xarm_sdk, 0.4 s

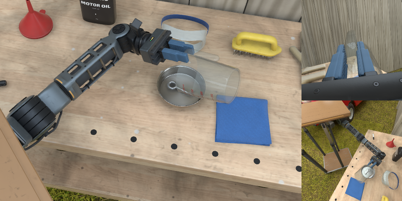R 389 -770 1081, -86 -38 34, -40 92 1, 22. Camera -69 -303 1917, 40 -31 -86, -57 -82 3
arm.set_servo_cartesian([389.0, -769.7, 1081.4, 1.1, -70.1, 22.4])
arm.set_gripper_position(197)

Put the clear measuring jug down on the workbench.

arm.set_servo_cartesian([371.5, -784.9, 1089.9, 17.0, -74.7, 10.0])
arm.set_gripper_position(4)
